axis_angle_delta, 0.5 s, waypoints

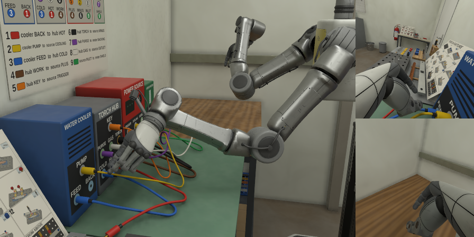R 504 -441 293, 37 21 -91, 43 -90 -3, 18, tips 15 27 134, 16 75 136, 7 47 80, -11 43 71. L 682 652 152, 65 29 -70, 42 -91 2, 9, tips 16 -32 135, 17 -68 136, 7 -47 80, -11 -44 71. Base. Camera 330 1410 507, 22 -94 -27, -97 -23 0

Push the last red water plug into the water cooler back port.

right position: 0.0 0.0 0.0; thumb: 0.0 0.0 0.0; index: 0.0 0.0 0.0; middle: 0.0 0.0 0.0; ring: 0.0 0.0 0.0
left position: -5.9 1.7 -7.6; rotation: 0.03 -0.06 1.00 30.3; gripper: 1.0; thumb: 0.0 0.1 0.0; index: 0.0 -0.1 0.0; middle: 0.0 0.0 0.0; ring: 0.0 0.0 0.0
base: 0.0 0.0 0.0
